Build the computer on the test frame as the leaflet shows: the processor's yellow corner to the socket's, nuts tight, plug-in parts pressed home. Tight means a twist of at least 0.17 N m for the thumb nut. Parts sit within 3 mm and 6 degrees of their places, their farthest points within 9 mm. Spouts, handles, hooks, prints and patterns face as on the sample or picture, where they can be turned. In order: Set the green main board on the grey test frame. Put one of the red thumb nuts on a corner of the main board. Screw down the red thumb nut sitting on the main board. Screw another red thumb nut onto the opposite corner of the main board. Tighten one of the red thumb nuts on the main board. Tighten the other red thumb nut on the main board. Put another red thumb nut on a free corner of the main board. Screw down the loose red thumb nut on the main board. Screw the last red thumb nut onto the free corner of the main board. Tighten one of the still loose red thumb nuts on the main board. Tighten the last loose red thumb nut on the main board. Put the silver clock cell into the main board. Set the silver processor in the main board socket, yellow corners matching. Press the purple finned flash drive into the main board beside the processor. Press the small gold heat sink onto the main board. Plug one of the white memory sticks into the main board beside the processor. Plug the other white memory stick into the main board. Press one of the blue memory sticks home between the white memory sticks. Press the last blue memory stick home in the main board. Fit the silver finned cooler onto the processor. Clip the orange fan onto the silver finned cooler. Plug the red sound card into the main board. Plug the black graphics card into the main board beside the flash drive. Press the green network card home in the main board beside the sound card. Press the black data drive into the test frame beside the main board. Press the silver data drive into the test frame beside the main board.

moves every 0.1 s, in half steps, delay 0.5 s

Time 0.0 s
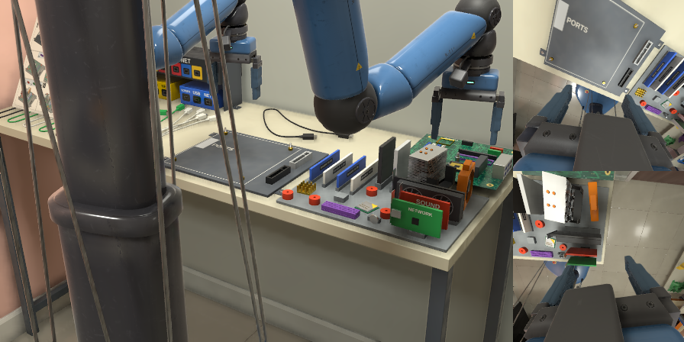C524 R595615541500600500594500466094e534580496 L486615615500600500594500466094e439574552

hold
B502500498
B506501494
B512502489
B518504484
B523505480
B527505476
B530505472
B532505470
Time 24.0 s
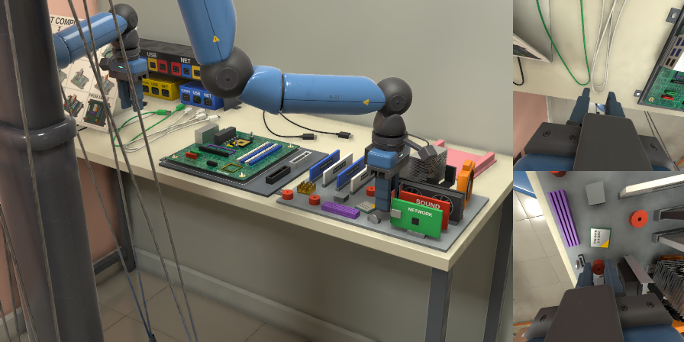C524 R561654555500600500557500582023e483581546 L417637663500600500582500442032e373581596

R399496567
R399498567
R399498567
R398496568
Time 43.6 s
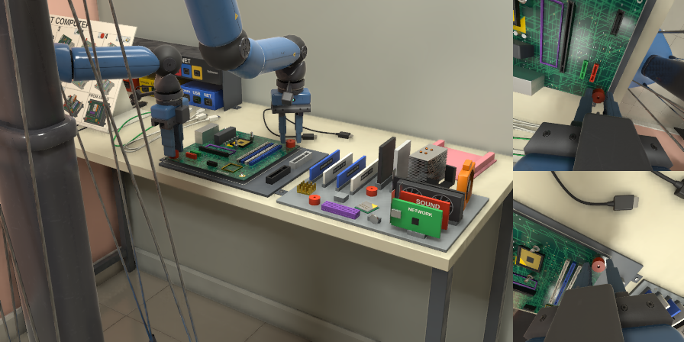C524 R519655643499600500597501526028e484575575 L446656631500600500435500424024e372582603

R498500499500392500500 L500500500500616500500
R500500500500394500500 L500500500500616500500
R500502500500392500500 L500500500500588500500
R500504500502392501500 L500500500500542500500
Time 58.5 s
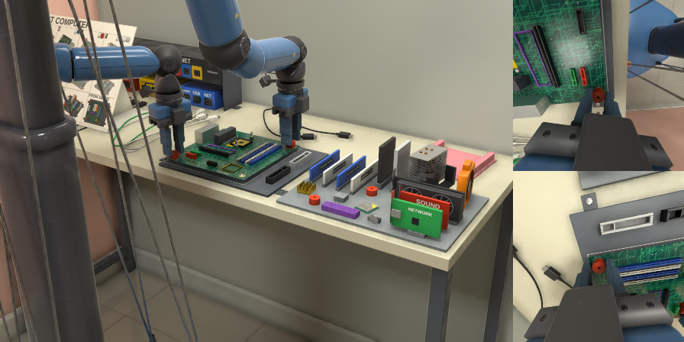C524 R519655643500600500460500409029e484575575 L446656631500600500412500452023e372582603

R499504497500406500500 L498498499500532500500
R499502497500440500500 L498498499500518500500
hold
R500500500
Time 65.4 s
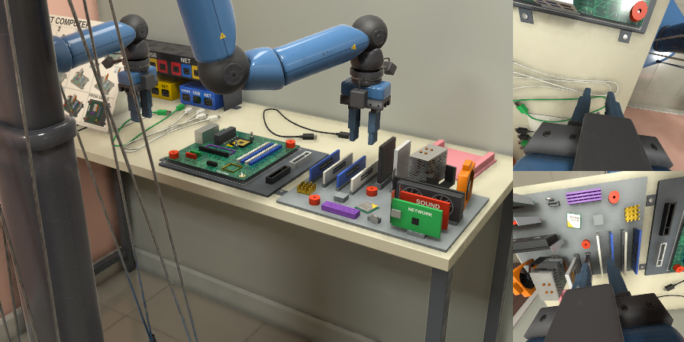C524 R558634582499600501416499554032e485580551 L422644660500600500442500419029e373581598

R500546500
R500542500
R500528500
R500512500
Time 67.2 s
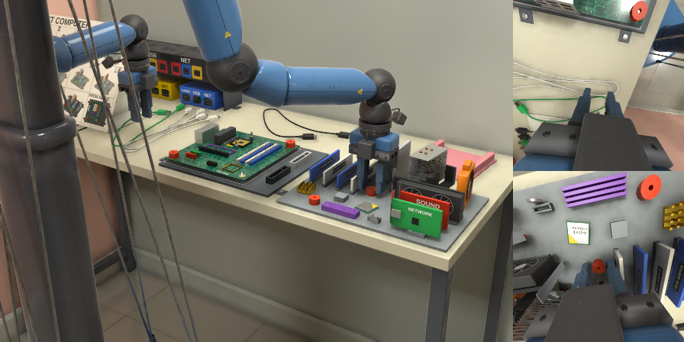C524 R560659578499600500418500557032e488579552 L422644660500600500442500419029e373581598

hold
hold
hold
hold
R500498500
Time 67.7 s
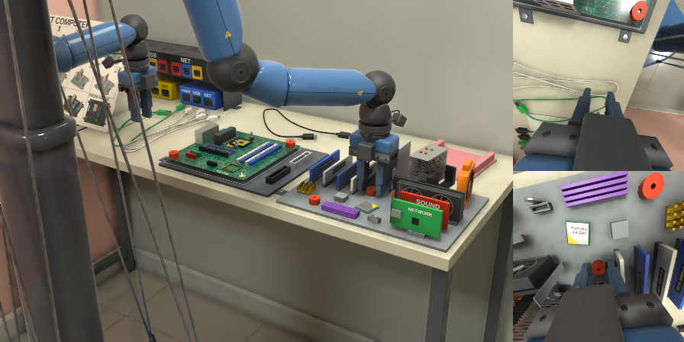C524 R560659579500600500418500557032e488580551 L422644660500600500442500419029e373581598

R500484500
R500466500
R497446501
R492430507499498502500
R481426521499488502500
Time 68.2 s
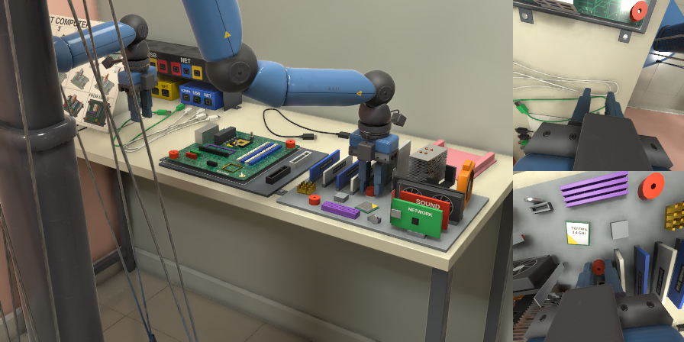C524 R560659579500600500418500557023e488580551 L422644660500600500442500419029e373581598

R465434540500478500500
R445462563500466500500
R428488581499456502500
R421502589499450502500
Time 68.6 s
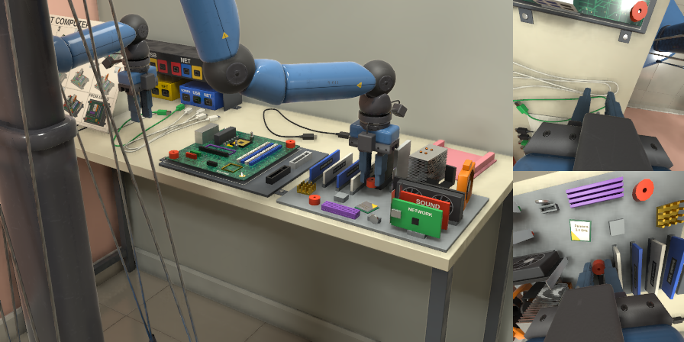C524 R560650579500600500418500557023e485580551 L422644660500600500442500419029e373581598

R422508591502450501500
R421510593502450501500
R419510592502450501500
R419510592502448501500
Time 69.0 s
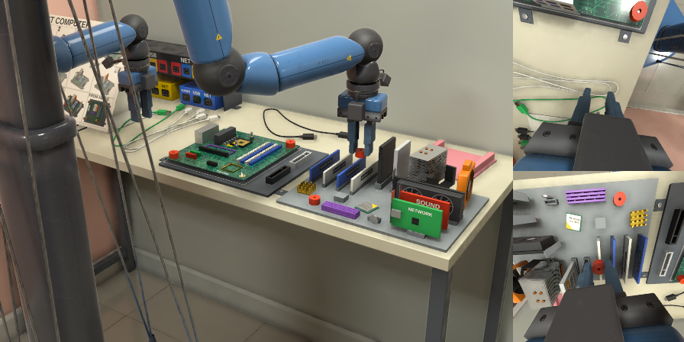C524 R551639590501600500408501539023e480581551 L422644660500600500442500419029e373581598

R419508592502448501500
R418508594502450501500
R418510594500450500500
R420508595500450500500
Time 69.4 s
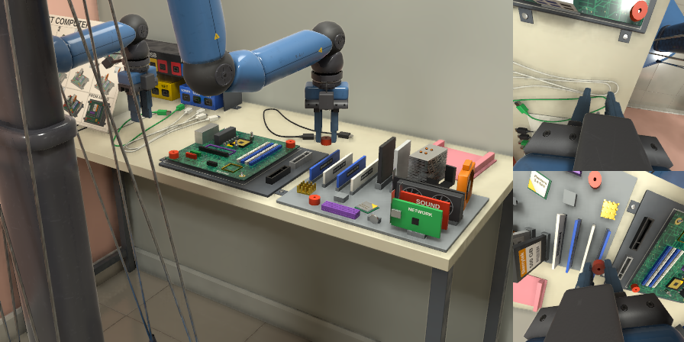C524 R533640610501600500400501502023e476581554 L422644660500600500442500419029e373581598

R421508593501450503500
R419508592501448503500
R419508592502448501500
R419508592502450501500
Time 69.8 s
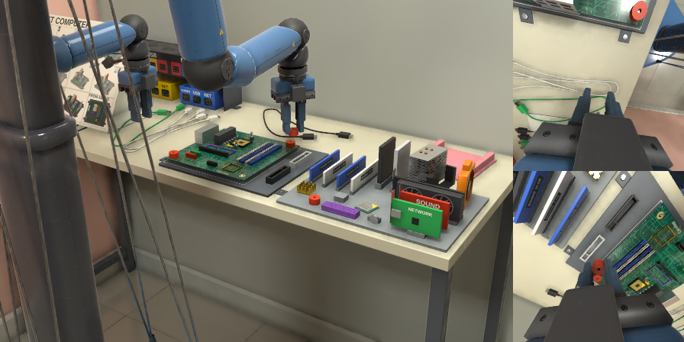C524 R515642630501600500407501464023e476580561 L422644660500600500442500419029e373581598

R422508591500452500500
R429508584500456500500
R440512569502462501500
R461526544502474501500
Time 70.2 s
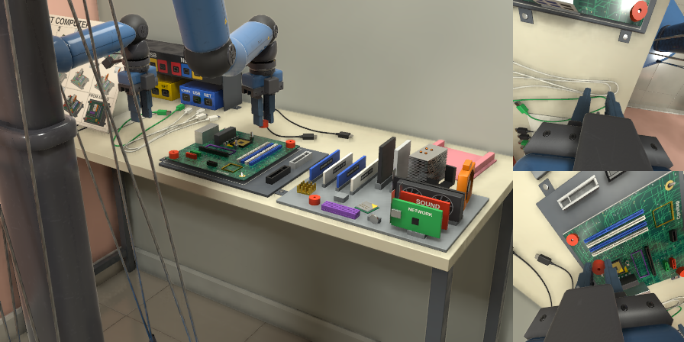C524 R497644651500600500428500431023e476576576 L422644660499600500442500419029e373581598

R483534522502488501500
R493526508502496501500
R499512502
R501504498
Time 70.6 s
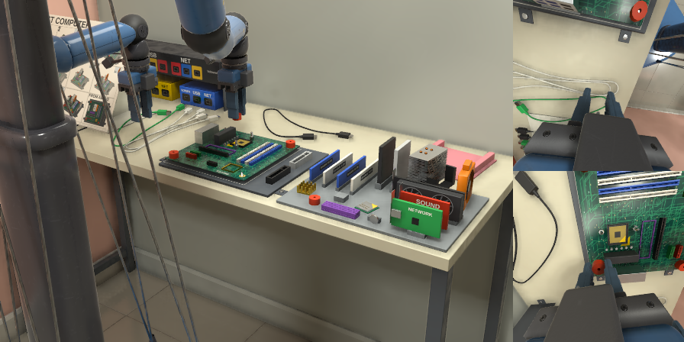C524 R481646670501600499456500410023e472567594 L422644660500600500442500419029e373581598

hold
hold
R500500500
hold
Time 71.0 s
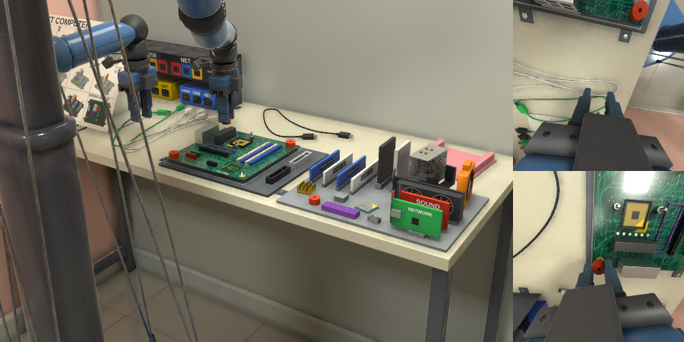C524 R477652674500600500465500406023e472562601 L422644660500600500442500419029e373581598

hold
R497504498500498500500
R493508496
R495508497
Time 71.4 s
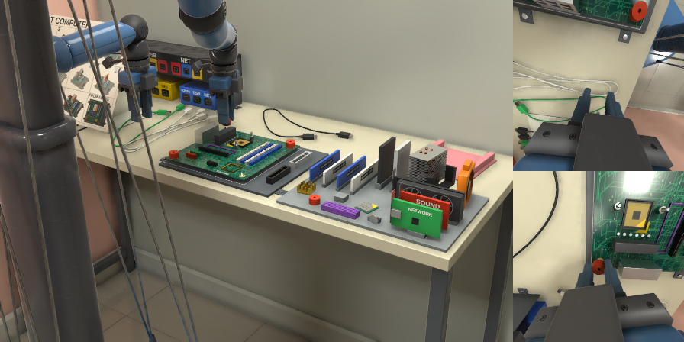C524 R477652674500600500465500406023e472562600 L422644660500600500442500419029e373581598

R498508499
R500508500
R500508500
R500508500
R500506500
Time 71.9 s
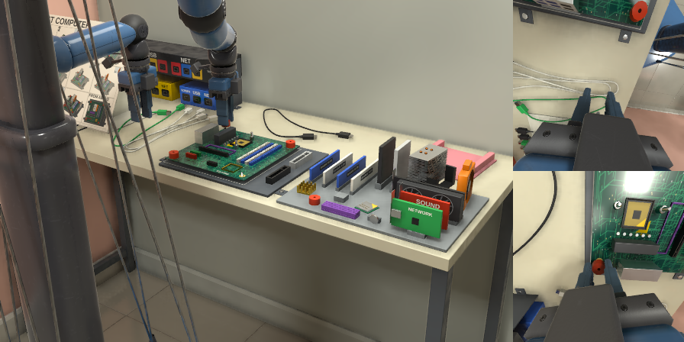C524 R476653674500600500466500406023e471562601 L422644660500600500442500419029e373581598

R500506500
hold
hold
hold
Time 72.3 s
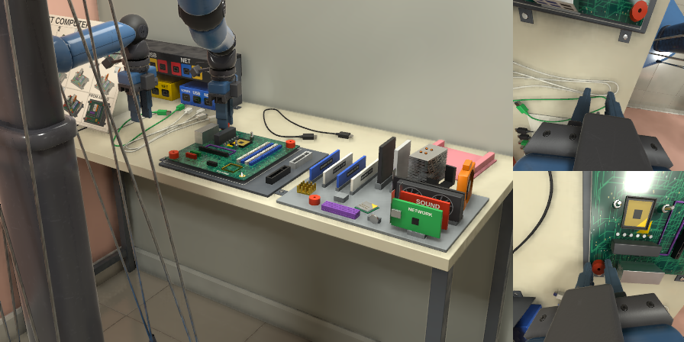C524 R476656674500600500466500406023e471561602 L422644660500600500442500419029e373581598

R500504500500500500510
R500504500500500500508
hold
hold
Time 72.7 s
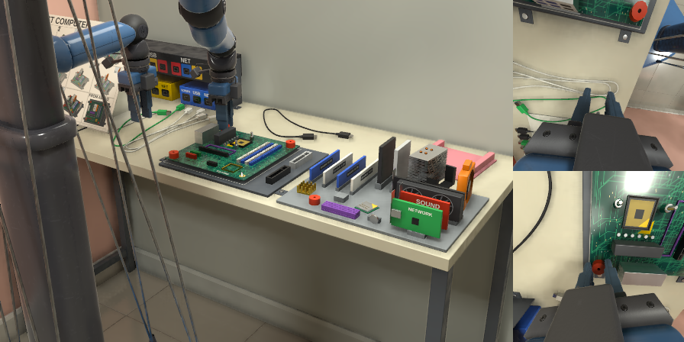C524 R476656674500600500466500406023e472560603 L422644660500600500442500419029e373581598

hold
hold
R500496500
R501480498
R503464495500496500500
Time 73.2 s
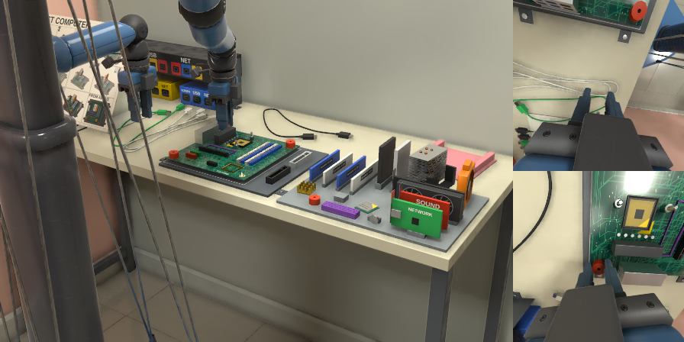C524 R476656673500600500466500406031e471560603 L422644660500600500442500419029e373581598

R510454478500488500500
R520452456500476500500 L500498500
R537470424500458500500 L500484500500498500500
R549492399500442500500 L504470500500492500500
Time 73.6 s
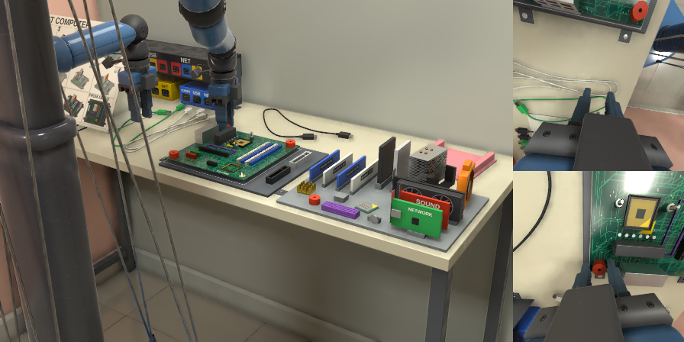C524 R476655674500600500466500406031e471561602 L422644660500600500442500419029e373581598

R556504387498436499500 L515472502500468500500
R557504385498436499500 L527480506500442500500
R557504385498434499500 L536494509500420500500
R558506388498434499500 L542504511500404500500
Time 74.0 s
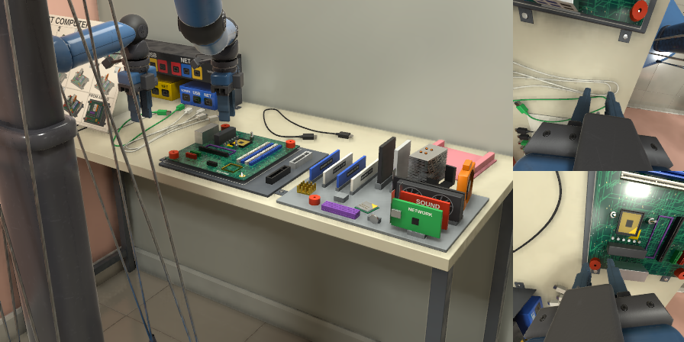C524 R481646664500600500485500401031e472572586 L422642661500600500442500418029e373581598

R558506388498434499500 L546506513500398500500
R556504387498434499500 L546506513500396500500
R557504385498434499500 L547506511500394500500
R557506385498436499500 L547506511500396500500
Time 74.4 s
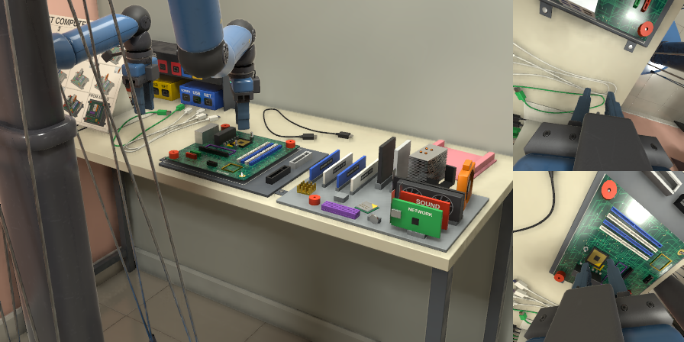C524 R492646642500600500527500404031e473580562 L427638661500600500471500404029e375582601

R557506385498436499500 L546506513501396498500
R559504386499434497500 L546508513501396498500
R558504388499434497500 L547508511500396500500
R555506389498436499500 L547506511500394500500
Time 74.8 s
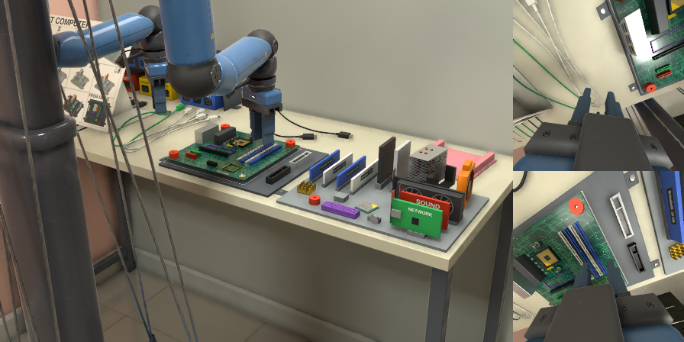C524 R504647618500600500571500429031e468582544 L437640664500600500548500412029e382582608

R550506397498440499500 L546506513500396500500
R544510412498450499500 L546506513501396498500
R529524441497466498500 L546506513501396498500
R518536469497482498500 L547506511500396500500
